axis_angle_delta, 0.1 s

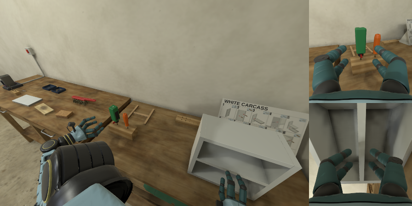R 465 31 154, 89 45 -2, -2 0 -100, 40, tips 18 -27 131, 19 29 131, -19 28 131, -19 -28 131. L 163 659 174, 98 19 -3, 19 -98 -2, 62, tips 19 39 131, 19 -39 131, -19 -39 131, -19 39 131. Base. Head 50 35. Camera 107 69 668, 52 63 -58, 77 -64 0

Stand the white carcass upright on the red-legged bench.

right position: -4.4 -2.2 0.1; rotation: 0.60 -0.79 -0.10 0.3; gripper: 4.0; thumb: 0.0 0.0 -0.1; index: 0.0 0.0 0.0; middle: 0.0 0.0 0.0; ring: 0.0 0.0 0.0
left position: 0.0 0.0 0.0; rotation: 0.04 0.96 0.27 0.1; gripper: 6.2; thumb: 0.0 0.1 0.0; index: 0.0 0.0 0.0; middle: 0.0 0.0 0.0; ring: 0.0 0.1 0.0
base: 0.0 0.0 0.0
head: -0.2 -0.1
